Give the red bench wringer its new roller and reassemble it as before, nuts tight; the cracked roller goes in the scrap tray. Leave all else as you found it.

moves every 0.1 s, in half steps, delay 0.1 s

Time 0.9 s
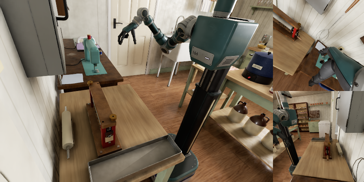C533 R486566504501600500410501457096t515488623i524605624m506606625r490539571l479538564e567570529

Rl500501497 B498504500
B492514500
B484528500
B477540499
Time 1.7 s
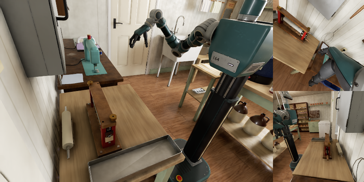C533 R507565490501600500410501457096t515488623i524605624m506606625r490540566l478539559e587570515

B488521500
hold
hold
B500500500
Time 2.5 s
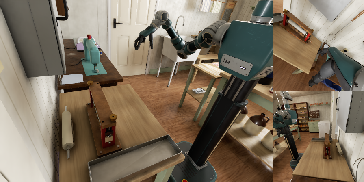C533 R515566483500600500410500457096t515488623i524605624m506606625r490540566l478539559e597570508

R478496479498494509500
R473494472500492510500
R469490464501490516500e478506493
R466488459500486517500e473510490
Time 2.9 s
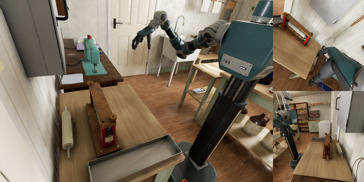C533 R510565478493600500412494452096t515488623i524605624m506606625r490540566l478539559e594570508

R462486451500486520500
R458482446499484524500
R456476439498482526500e470506490
R456472432498482529500e465506486
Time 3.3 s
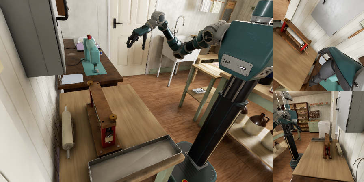C533 R500562467477597498421480442096t515488623i524605624m506606625r490540566l478539559e589571507

R456468425499480532500e465506486
R458462419499478534500e462504487
R461454416500478537500e460500487
R466448409499478542500e461498486
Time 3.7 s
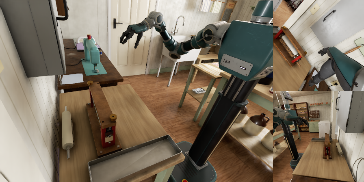C533 R489554450456589493437463431096t515488623i524605624m506606625r490540566l478539559e580571504

R472444404498476543500e459498484
R480438400499474544500e456494485
R487434398500474547500e456490485
R496430395497474550500e459488484
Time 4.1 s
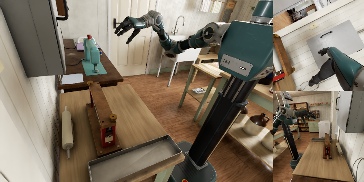C533 R481541429432571482465448422096t515488623i524605624m506606625r490540566l478539559e570569502

R508428396496472552500e460488483
R518426396496472552500e459484484
R522434401492476547500e461482486
R516450409486480539500e466492479
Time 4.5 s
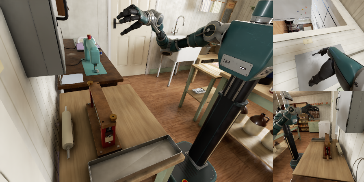C533 R481526409417546468498441420096t515488623i524605624m506606625r490540566l478539559e560565498

R501472418474484528500e470512467
R488490416465486516500e469528452
R489492412461484516500e467534440
R509472412461478528500e467526440
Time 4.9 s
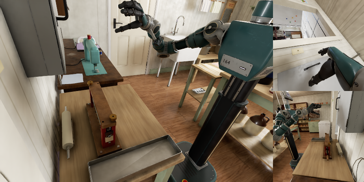C533 R480518387415518451523428435096t515488623i524605624m506606625r490540566l478539559e552567490

R537452420466474542500e468514446
R562442431474472551500e469504452
R578446439478468556500e468496456
R594460441484462558500e468492459
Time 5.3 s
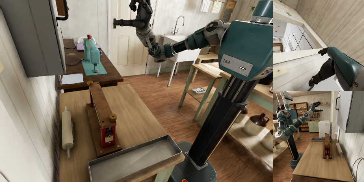C533 R490507369427479435557429459096t515488623i524605624m506606625r490540566l478539559e544571477

R605478444488460559500e468490459
R615498444494458561500e468486459
R621518448500454560500e468484456
R622538454507450560500e469482454
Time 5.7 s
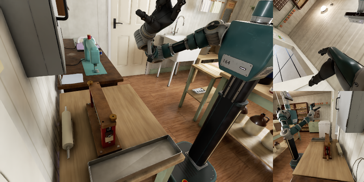C533 R514503356467449421591461487096t515488623i524605624m506606625r490540566l478539559e538570467

R620558460513450562500e469478454
R615576464517452570500e466468452
R599586462516462585500
R569578454509478594500
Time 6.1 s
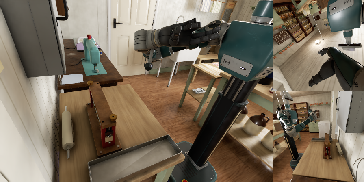C533 R542518348523455414597509521096t515488623i524605624m506606625r490540566l478539559e531565457

R539558452497490598500e458422459
R521542456488494593500e462414467
R512540464488488589500e469414472
R510550477498480586500e475418466
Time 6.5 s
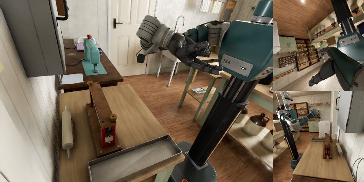C533 R550530339552478417571565527096t515488623i524605624m506606625r490540566l478539559e522550447

R507560490508474583500e481420468
R499566504517470578500e486420465
R485564516525470574500e491422468
R472556524530472570500e494424468
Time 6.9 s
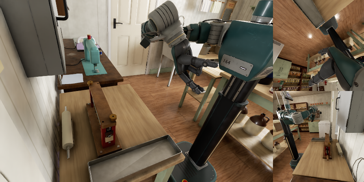C533 R550547338570526433506591541096t515488623i524605624m506606625r490540566l478539559e518533440

R461544528531476566500e500424470
R452532531530478563500e504428475
R445518534531480558500e506436475
R443506532529484554500e508440479
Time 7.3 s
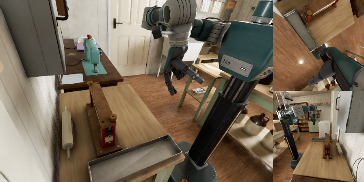C533 R539557347557570457457570557096t515488623i524605624m506606625r490540566l478539559e518517435

R443498532528488549500e510444483
R446488532528490546500e512448484
R450482530526492542500e512454487
R457478528524494535500e511460488
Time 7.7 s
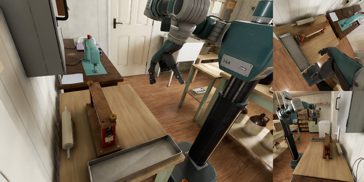C533 R525556355530593479431536563096t515488623i524605624m506606625r490540566l478539559e520504431

R463476522520496530500e510468490
R467476520517498528500e510470493
R474478518515498524500e509474494
R480480513511498518500e508480496
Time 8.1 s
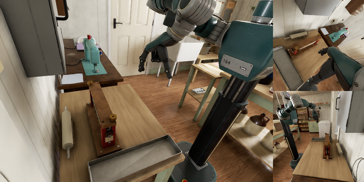C533 R515551361509599494424511564096t515488623i524605624m506606625r490540566l478539559e523496429

R488484509509498514500
R492490507507500508500
hold
R500498500500500503500
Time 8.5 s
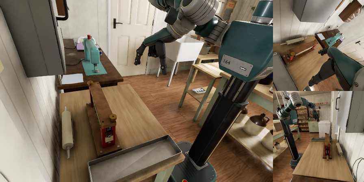C533 R512548364501600500423501564096t515488623i524605624m506606625r490540566l478539559e524493429

R503500500
R504500498500500500500
R504500498
R504502498
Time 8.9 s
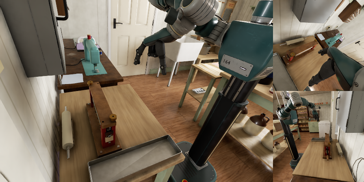C533 R512548364500600500423500564096t515488623i524605624m506606625r490540566l478539559e524492429

R503510500e500512500
R503524500e500524500
R503536500e500536500
R504544498e498546499
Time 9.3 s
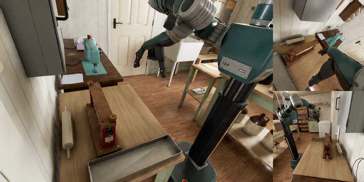C533 R512552364500600500423500564096t515488623i524605624m506606625r490540566l478539559e524495429

R504550498e498550499
R503548500e498548499
R503542500e500544500
R503542500e500544500
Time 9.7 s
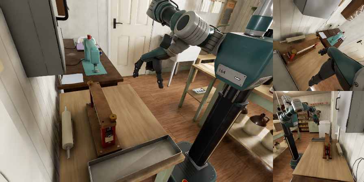C533 R512562364500600500423500564096t515488623i524605624m506606625r490540566l478539559e524505428

R503542500e500546500
R503544500e498546499
R503540500e498542499
R503538500e500538500
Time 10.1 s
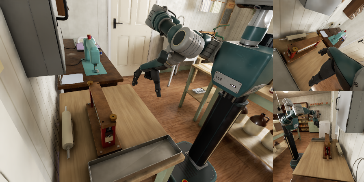C533 R512573364500600500423500564096t515488623i524605624m506606625r490540566l478539559e524515429

R504536498e500540500
R504536498e500542500
R503538500e500542500
R503534500e502538501
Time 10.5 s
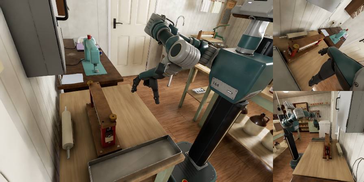C533 R512580364500600500423500564096t515488623i524605624m506606625r490540566l478539559e524523428

R503522500e502530501
hold
hold
hold
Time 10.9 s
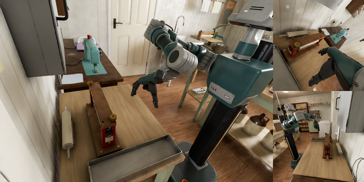C533 R512585364500600500423500564096t515488623i524605624m506606625r490540566l478539559e524529429

hold
hold
R500496497500502500500t500503501i500494501m500497500
R497492498t500508501i500489501m500492500e507486498
R494492495500504500500t500512501i500486500m500488500e509480494
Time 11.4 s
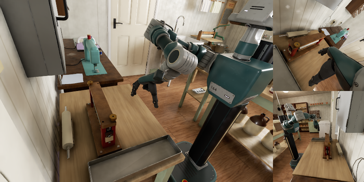C533 R511585364500600500424500564096t515488623i524603625m506606625r490540566l478539559e524529429

R490492493t500512500i500488500m500488500e509482492
R484494491500506500500t500511500i500488500m500488500e508486486
R481496488502508501500t500512500i500487500m500488500e508488483
R480498487502508501500t500514500i500488500m500488500e510486480
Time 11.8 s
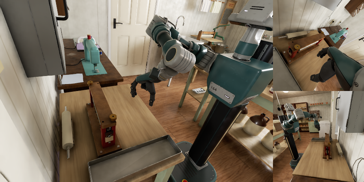C533 R509583362501600500426501567070t515503624i524586625m506590625r490540566l478539559e526525427

R478500486500510500500t500512500i500495500m500488500e514482478
R478500489500512500500t500503500i500497500m500495500e515480476
R477502488500512500500t500502500m500496500e515482474
R477502488500512500500t500499500i500499500m500499500e510490473
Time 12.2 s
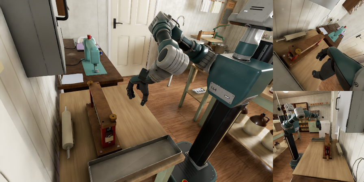C533 R503583360501600500431500572044t515517624i524576625m506576625r490540566l478539559e529521422

R478502486502512501500t500510499i500495500m500494499r500500499l501500499e508500473
R477504488502512501500t500502500i500499500m500499500r499500500l501500500e503508472
R477506488500514500500t500508499i500496499m500496499r500500499
R478504489499514502500t500498500i500502500m500502500r500500501
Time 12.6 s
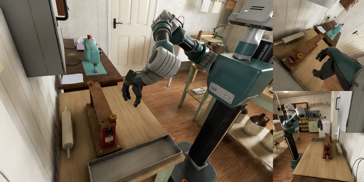C533 R498584358500600501437500578036t515521624i524572625m506573625r490540566l479539559e531520416

R478504489500512503500
R478506486502512501500
R478508486500512500500
R477508488500512500500
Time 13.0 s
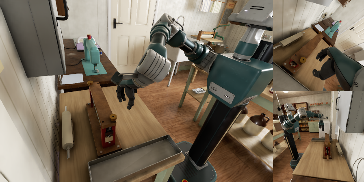C533 R492585355500600501446499584039t515520624i524574625m506574625r490540566l479539559e531523410

R478508489500510500500
R480508487499510502500
R481510488500510503500
R484510491502508501500
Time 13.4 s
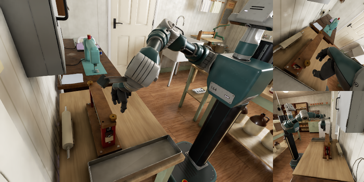C533 R486587352500600501454500589039t515520624i524574625m506574625r490540566l479539559e531528405

R488510493500504500500
R491510496499504502500
R495510496
hold
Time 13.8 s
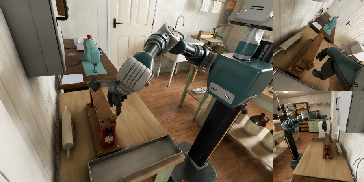C533 R483589351500600501457499590039t515520624i524574625m506574625r490540566l479539559e531531401

R503502500
hold
hold
hold
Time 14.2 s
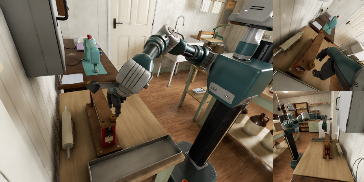C533 R482590351500600501458499591039t515520624i524574625m506574625r490540566l479539559e531532401

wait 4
R506498499
hold
R506498499
hold
hold
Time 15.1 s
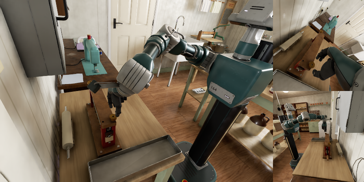C533 R483590351500600501458499591039t515520624i524574625m506574625r490540566l479539559e531532401

R498514499
R493530500500502500500
R494538498
R498536499t500502500i500497500m500498500
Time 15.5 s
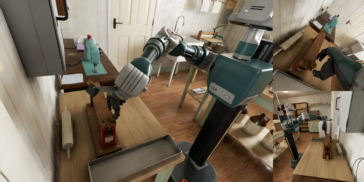C533 R482594351500600501459499591039t515520624i524574625m506574625r490540566l479539559e531534400

R503530500502500501500t500504500i500495500m500496500
R503520500t500504500i500495500
R503510500500500500500t500504500i500495500m500496500
Rt500503500i500495500m500496500
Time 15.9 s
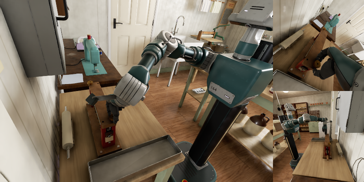C533 R481600350500600501459498591031t515524624i524569625m506571625r490540566l479539559e530537399

Rt500503500i500495500m500496500
Rt500503500i500499500m500496500
Rt500499500m500496500
Rm500499500
Rt501512497i499492498m500496498r500500498l500500499
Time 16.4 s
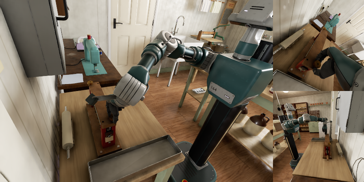C533 R481600351500600501459499591026t515525624i524566626m506566625r490540566l479539559e530538399

R503498500500496500500t502526492i498486496m500489495r500500497l500500497
R504498498500476500500t503534486i497481493m499484493r500500497
R504498501500456500500t503532487r500500497l501500497
R504498501500442500500t503532487i498481493r500500497
R504498498500436500500i498480493r500500497l501501498
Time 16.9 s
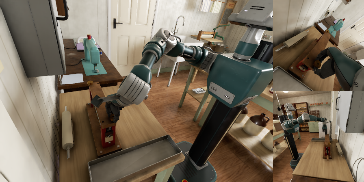C533 R481601351500600502444499583021t516529624i523565625m505564624r490540563l479539556e529535403

R504498498500432500500t502529489i498482494m501488495r500500497l500500498e482492561
R504498498498428499500t501522493i497486496m501491497l500500498
R505498496497426500500r500501497l500500498
R507498498499424502500m500490496l500501498
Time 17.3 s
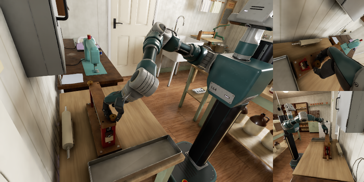C533 R481601351500600502410499544021t515528624i524565626m506564625r490540559l479540554e525531417

R507498498500422500500t502524492i498484495m500489495
R507498498498422499500t502527490i498482494m499487494r500501499l500501499
R508498496498422499500t503530488i498480493m499485493l500501499
R508498496498426499500t503531487m499484493r499501499
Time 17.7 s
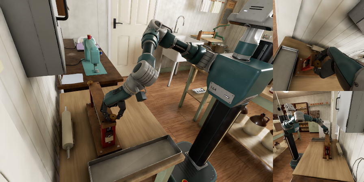C533 R481601351499600502401499488021t515529624i524566626m506565625r490541557l478541552e523531433

R508498496498454499500r499501499
hold
R508498496498498499500
hold
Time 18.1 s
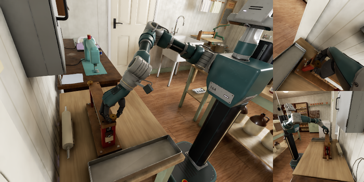C533 R481601351499600502411500454021t514529624i525565626m505565625r490542556l478541551e522534441

hold
R503498500500500500500
Rt506530487i495480492r500501499
hold
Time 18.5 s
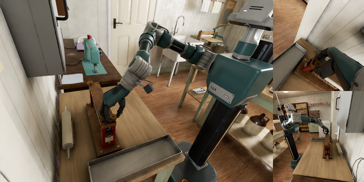C533 R481601351499600501412499453020t513530624i526564626m505565625r490542556l478541551e522534442

hold
R503498500500500500500
hold
hold
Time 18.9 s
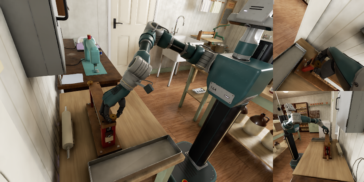C533 R481601351498600501412499452021t514529624i523565626m505565625r490543556l478542551e522534442

hold
Rt506530488i498480493m501485493
R507498498501504498500t503515496i499490497m501493497
R508498496501506496500t499500500i499500500m499500500
Rt499499500i499501500m499500500
Rt500498500i499501500m500501500
